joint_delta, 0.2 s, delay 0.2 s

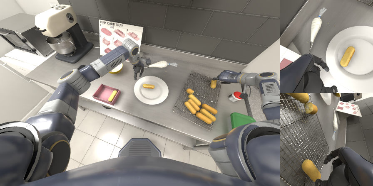R joints 71 70 -77 37 116 -61 -125, 558 -590 87, 50 -28 -82, 48 88 0, 26, tips 21 17 125, 21 76 126, 5 40 63, -10 38 59, -21 38 54. L joints 10 72 -72 63 60 -81 14, 565 17 124, -28 21 -94, -78 52 35, 25, tips 21 -18 125, 21 -75 126, 6 -40 64, -10 -38 59, -21 -38 54. Torso joints 693. Base. Head 0 58. Camera 103 -2 640, 53 0 -85, 0 -100 0

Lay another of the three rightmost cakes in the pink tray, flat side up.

R502500499506499502504499m500500500r500500500l501500500 L324509493335423525803499i500501500m500500500r500500500l500500500 B500500500
